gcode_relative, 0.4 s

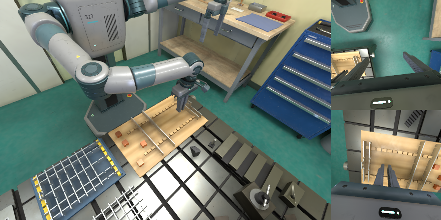R 640 81 91, -1 -1 -100, -4 -100 1, 13. L 480 450 300, 0 0 -100, 0 100 0, 128. Base. Camera 907 -340 662, -42 48 -77, 69 72 8

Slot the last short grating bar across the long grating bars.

T1 G91 G1 X3.3 Y46.1 Z-16.5 A0.4 B-0.2 C0.0 S12.6
